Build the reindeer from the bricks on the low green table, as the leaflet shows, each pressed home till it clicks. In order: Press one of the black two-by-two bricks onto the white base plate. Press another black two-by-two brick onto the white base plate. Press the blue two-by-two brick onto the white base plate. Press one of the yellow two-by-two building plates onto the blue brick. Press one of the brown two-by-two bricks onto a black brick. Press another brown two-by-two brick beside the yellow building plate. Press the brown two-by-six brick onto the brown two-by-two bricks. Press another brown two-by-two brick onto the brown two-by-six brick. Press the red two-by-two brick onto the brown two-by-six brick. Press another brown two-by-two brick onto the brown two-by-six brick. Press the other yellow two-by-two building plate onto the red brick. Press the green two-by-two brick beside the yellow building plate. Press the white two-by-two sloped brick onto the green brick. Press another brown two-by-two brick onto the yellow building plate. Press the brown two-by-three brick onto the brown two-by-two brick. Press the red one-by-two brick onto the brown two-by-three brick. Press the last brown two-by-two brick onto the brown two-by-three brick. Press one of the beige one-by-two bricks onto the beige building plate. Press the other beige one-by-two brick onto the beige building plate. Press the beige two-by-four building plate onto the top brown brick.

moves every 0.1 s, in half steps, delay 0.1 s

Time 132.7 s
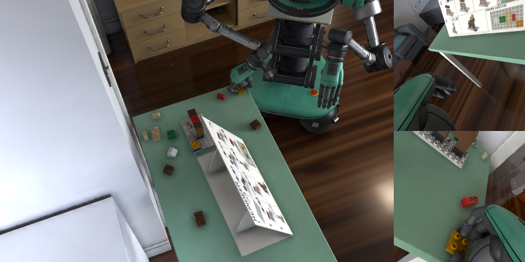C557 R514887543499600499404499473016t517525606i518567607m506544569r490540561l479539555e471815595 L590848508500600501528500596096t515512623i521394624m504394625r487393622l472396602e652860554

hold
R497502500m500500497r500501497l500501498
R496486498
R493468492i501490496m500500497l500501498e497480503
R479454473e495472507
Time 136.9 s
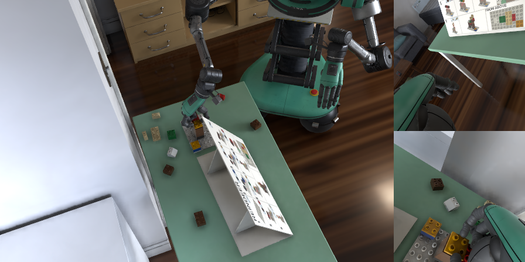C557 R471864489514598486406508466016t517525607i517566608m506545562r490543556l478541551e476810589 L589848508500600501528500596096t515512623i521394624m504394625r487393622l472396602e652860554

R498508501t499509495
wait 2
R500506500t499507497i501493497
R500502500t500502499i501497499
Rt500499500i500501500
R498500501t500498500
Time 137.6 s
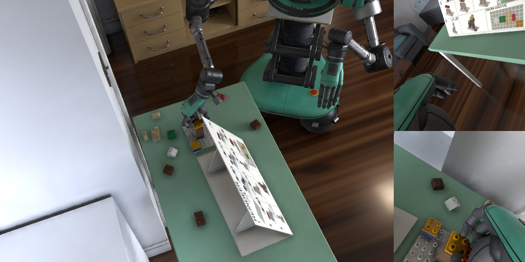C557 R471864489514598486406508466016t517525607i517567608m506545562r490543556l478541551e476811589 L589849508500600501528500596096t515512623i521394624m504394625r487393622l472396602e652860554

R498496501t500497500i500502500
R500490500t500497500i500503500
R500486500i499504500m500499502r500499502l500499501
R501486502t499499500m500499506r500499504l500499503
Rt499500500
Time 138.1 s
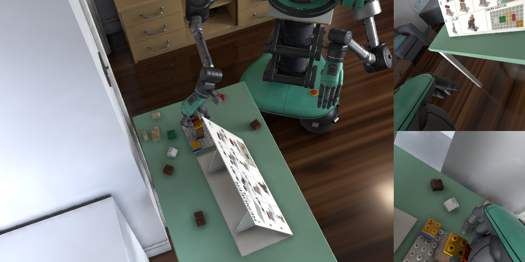C557 R471863489514598486406508466022t517521607i517571608m506544563r490542556l478541551e476810589 L589848508500600501528500596096t515512623i521394624m504394625r487393622l472396602e652860554

R500496500m500500506r500499506l501499505
Rm500500506
Rm500500505r500499505l500500503
R502498499501500502500t500503500i500497500m500500503l501499503
R503498500507498508500t501509500i501491500e511490488
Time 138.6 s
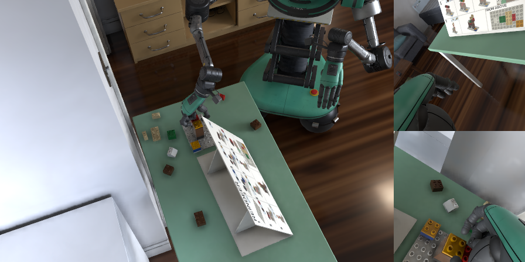C557 R471862489514598486406508466022t516521607i517572608m506543573r490540564l478540557e476810589 L589848508500600501528499596096t515512623i521394624m504394625r487393622l472396602e652860554

R504498499515498514500t500505500i500499500l501500501
R504498499518498518500t501504498i501497498m500500499r500500499l500501499
R507498499518498518500t500500499i500495500m500500501r500500501l500500501
R504500502512498514500t500501500i500495500m500500501r500500501l500500501
R501502502t500502501i500496501
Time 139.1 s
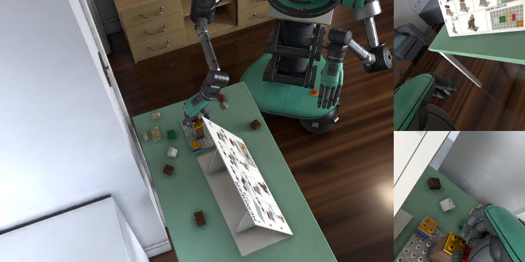C557 R471862489503600498406502465012t517528606i518565607m506543574r490540566l479539559e481808584 L589848508500600501528500596096t515512623i521394624m504394625r487393622l472396602e652860553

R498504501t500503500
R500506500t500504500i500499500
R500512500t501502499i501496499m500500499r500500499l500500499
R500518500t501505498i501493497m500500497r500500497l501500497
R500524500t501508497i502491496
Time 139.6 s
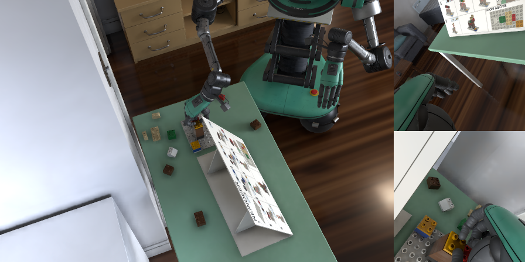C557 R471863489500600500407500465006t518531606i518561607m506543574r490540566l478539559e482809583 L590848508499600501528500596096t515512623i521394624m504394625r487393622l472396602e652860554

R502524499i501493497m500500497r500500497l501501497
R500520500t500504499i500497500m500500497r500500497
R500518500t499499501i499502502m500500497r500500497l500500498
Rt499498502i499504503m500500497r500500497l500500498
Rt499497503i499505504m500500497r500500497l500500498
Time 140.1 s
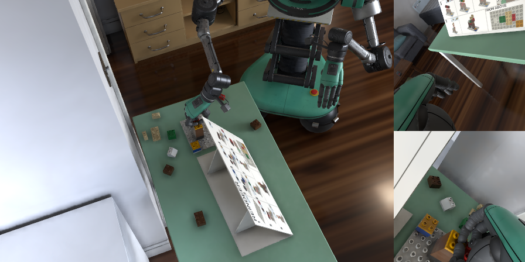C557 R471864489500600499406499465000t519538602i520554603m507543569r490540561l479540555e482810583 L590848508499600501528500596096t515512623i521394624m504394625r487393622l472396602e652860554

R500514500i499505504
R498508501t498494504i498507504m500500501r500501501l500500501
R498500501t498492502i498512504m500500505r500501504l501499504
R497488500t498488503i498514504m500500504r500499504l500499503
R497474500t498490503i498512503r500498503
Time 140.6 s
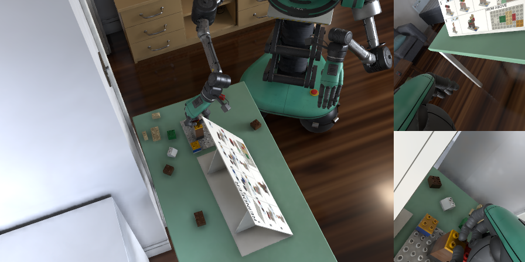C557 R471864489500600499407500464002t519535604i519559605m507543569r490541561l479540555e482809583 L590849508500600501528500596096t515512623i521394624m504394625r487393622l472396602e652861554

R500456500t499494501m500500504r500500502l500500502
R501446502i500502500r500500502e504472499
R501452502t500499500i500499500
R500464500i500499500r500501501l501500502
R500482500r500501501
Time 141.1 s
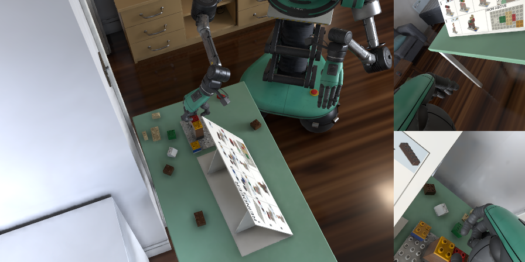C557 R471853489500600500407500464017t517524606i517570608m507543574r490539565l478539559e483805584 L589848508500600501528500596096t515512623i521394624m504394625r487393622l472396602e652860553

Rl500500501
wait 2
Rt500500501i500501502
Rt501494508i499508510
Rt501482516i498521516
Rt501471515i499528513
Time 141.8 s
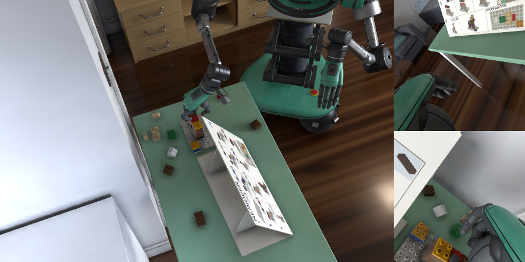C557 R471852489500600500407500464024t518520612i516576616m507543574r490540566l478539560e483804583 L589848508500600501528500596096t515512623i521394624m504394625r487393622l472396602e652860553

Rt498472507i500522505
Ri500511500
Rt497493499i500506499
Rt499497499
hold
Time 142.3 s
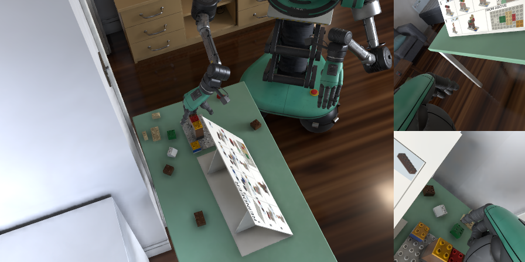C557 R471852489500600500407500464070t515489623i515605624m507543574r490540566l478539560e483804583 L589848508500600501528500596096t515512623i521394624m504394625r487393622l472396602e652860553

Rt500499500
hold
hold
R480502501496502498500t500510501i500496501
R457506505492506497500t500512501i500490501
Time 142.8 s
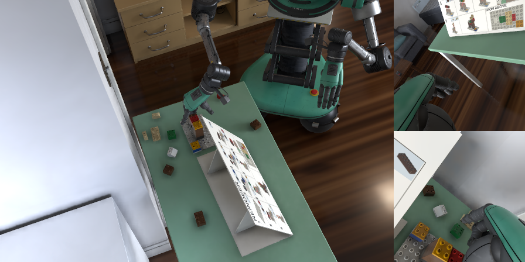C557 R471852489500600500407500464071t515488623i515604624m507543574r490540566l478539560e483804583 L589848508500600501528500596096t515512623i521394624m504394625r487393622l472396602e652860553

R430512507488510495500t500511501i500488501
R417518508485510495500t500511500i500491499
R407532509480512496500t500513500i500491499
R408548510479514494500t500512500i500489500e469524529
R430564507479514494500t500501500i500498500e475528526
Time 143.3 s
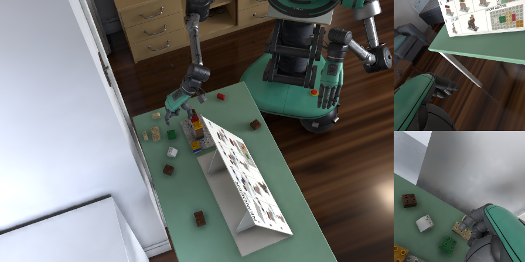C557 R452857490504599487404500473041t515509624i515586625m507543574r490540566l478539560e476808589 L589848508500600501528500596096t515512623i521394624m504394625r487393622l472396602e652860553

R456568507482510497500t500505500i500494500m500500499r500500499l500500499e480530520
R480564504487508498500t500501500i500498500m499500500r499500500l501500500e488528513
R493546504492506499500t500503500i500495500r499500500
R498526501t500503500i500497500r500500501
Rt500505500i500494500r500500499l500500499
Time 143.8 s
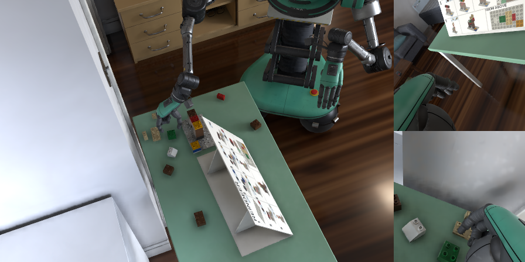C557 R444872491505597475402500480033t515513624i515579625m506543574r490540566l479539560e472814593 L589849508500600501528499596096t515512623i521394624m504394625r487393622l472396602e652861553

Rt500501500i500499500r501500500l500500499
Rt500503500i500496500
Rt500500499i500501500l500500501
Rt500501500
Rt500499500r499500500
R503496500
hold
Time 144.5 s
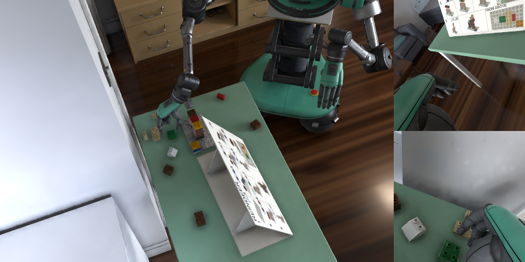C557 R443872491505597475402500481028t515517624i515577625m506543574r490540566l479539560e472815593 L589848508500600501528499596096t515512623i521394624m504394625r487393622l472396602e652861553

R500498500
hold
hold
R500524500t500505500i500495500
R500544500
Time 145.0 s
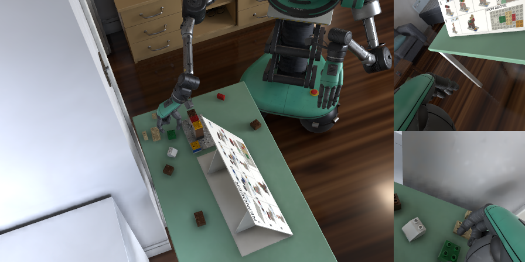C557 R444872491505597475402500481028t515517624i515577625m506543574r490540566l478539560e472815593 L589848508500600501528499596096t515512623i521394624m504394625r487393622l472396602e652861553

R500546503t500505500i500495500
R498528501t500504500i500495500
R500512503t500504500i500495500
Rt500504500i500495500
Rt500504500i500495500
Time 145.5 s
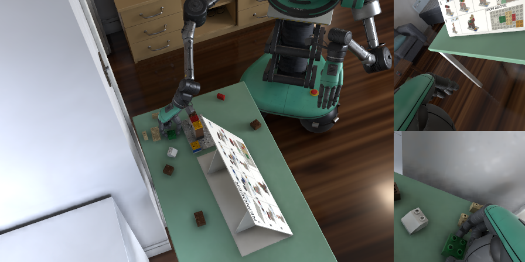C557 R444880491505597475402500480018t515524624i516569626m506543574r490540566l478539560e473819592 L589848508500600501528500596096t515512623i521394624m504394625r487393622l472396602e652861553

Rt500506499i500492498l500500499
Rt502522493i503478492m501500498r500501498l501500498
Rt504536485i506465484m501500497r500500497l501500497
Rt505540482i507463481m500500497r500500497
R500498500t504540482i507462481m500500497r500500497l501500497
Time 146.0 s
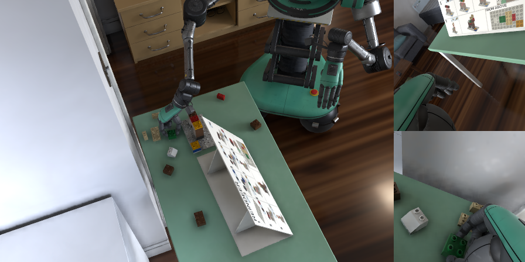C557 R443881491505597475402500481014t516526624i515566625m507543572r490540564l479539558e473819592 L589849508500600501528499596096t515512623i521394624m504394625r487393622l472396602e652861553

Rm500500497r500500497
Rm500500497r500500497l501501498
R500496500m500500497r500501497l500500498
R500482500
R501462502m500500497r500501497l500500498
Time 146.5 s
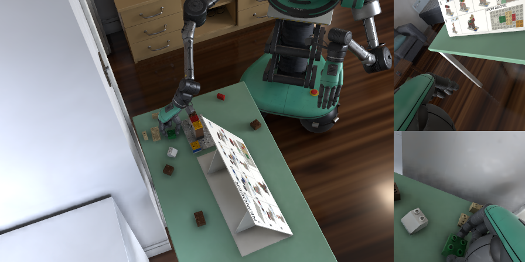C557 R443880491505597475402500481013t515527624i515566625m507543567r490540559l479540554e473819592 L589849508500600501528499596096t515512623i521394624m504394625r487393622l472396602e652861553

R507440502500496500500
R514424504500490500500e487464516
R531418508500488500500m500501498r500501499l500501499e485460523
R547420515500488500500e484462527
R565432521502488499500
